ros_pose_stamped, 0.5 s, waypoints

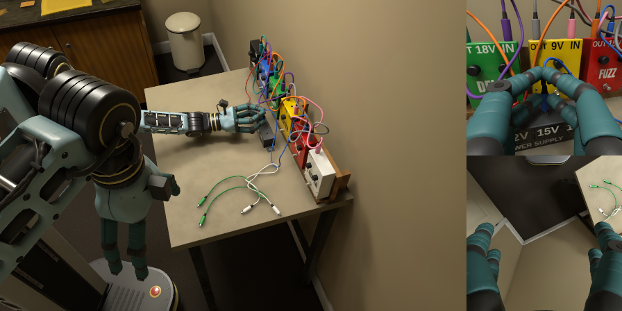R 410 -31 445, 0 0 -100, 0 100 0, 112, tips 19 -66 131, 19 66 131, -19 66 131, -19 -66 131. L 473 572 84, 95 29 8, 30 -95 -3, 0, tips 19 3 131, 19 -7 132, -19 -9 131, -19 11 130. Base. Camera 601 -224 888, -17 60 -78, 97 23 -4
right_pose: {position: {x: 0.4104, y: -0.0307, z: 0.4452}, orientation: {x: 0.000, y: -1.000, z: 0.001, w: 0.001}}
right_gripper: {position: 0.1117}
right_thumb: {thumb_x: 0.0186, thumb_y: -0.0659, thumb_z: 0.1312}
right_index: {index_x: 0.0186, index_y: 0.0657, index_z: 0.1312}
right_middle: {middle_x: -0.0186, middle_y: 0.0657, middle_z: 0.1312}
right_ring: {ring_x: -0.0186, ring_y: -0.0657, ring_z: 0.1312}
left_pose: {position: {x: 0.4734, y: 0.5718, z: 0.0839}, orientation: {x: -0.671, y: -0.089, z: -0.726, w: 0.122}}
left_gripper: {position: 0.0000}
left_thumb: {thumb_x: 0.0188, thumb_y: 0.0032, thumb_z: 0.1313}
left_index: {index_x: 0.0186, index_y: -0.0066, index_z: 0.1324}
left_middle: {middle_x: -0.0186, middle_y: -0.0090, middle_z: 0.1307}
left_ring: {ring_x: -0.0186, ring_y: 0.0105, ring_z: 0.1305}
base: {forward: 0.0000, left: 0.0000, turn_left: 0.000}

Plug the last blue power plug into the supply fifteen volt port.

right_pose: {position: {x: 0.4109, y: -0.0311, z: 0.4449}, orientation: {x: 0.000, y: -1.000, z: 0.000, w: 0.000}}
left_pose: {position: {x: 0.4733, y: 0.5706, z: 0.0682}, orientation: {x: -0.674, y: -0.091, z: -0.723, w: 0.120}}
left_thumb: {thumb_x: 0.0187, thumb_y: -0.0214, thumb_z: 0.1147}
left_index: {index_x: 0.0186, index_y: 0.0311, index_z: 0.1035}
left_middle: {middle_x: -0.0186, middle_y: 0.0256, middle_z: 0.1068}
left_ring: {ring_x: -0.0186, ring_y: -0.0231, ring_z: 0.1076}
base: {forward: 0.0000, left: -0.0007, turn_left: 0.000}
